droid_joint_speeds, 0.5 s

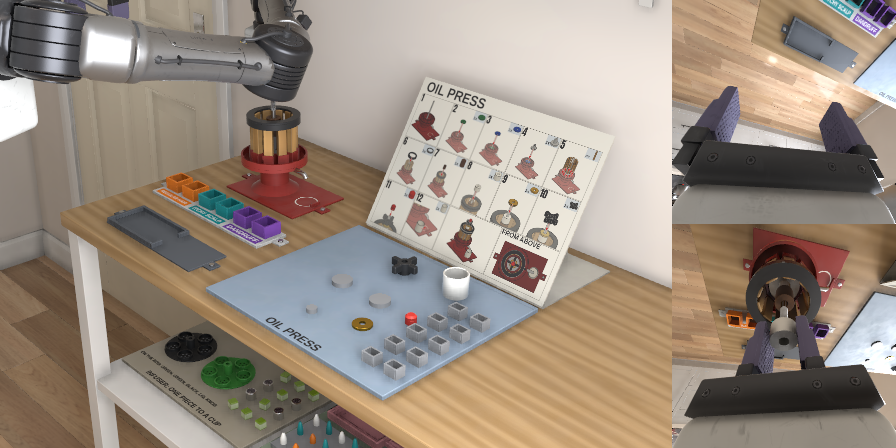R joints 72 31 -66 73 70 -99 36, 639 -234 236, 1 0 -100, 2 -100 0, 28. L joints 98 14 -81 113 101 -97 94, 378 -30 387, 0 0 -100, -12 -99 0, 94. Torso joints 461. Base. Camera -989 -1202 837, 80 41 -44, 46 -89 1

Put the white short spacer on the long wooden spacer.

[-0.06, -0.01, -0.01, -0.02, -0.04, 0.07, -0.02, 1.00, 0.00, 0.00, 0.00, 0.00, 0.00, 0.00, 0.00, 0.00, 0.000, 0.000, 0.000, 0.000]
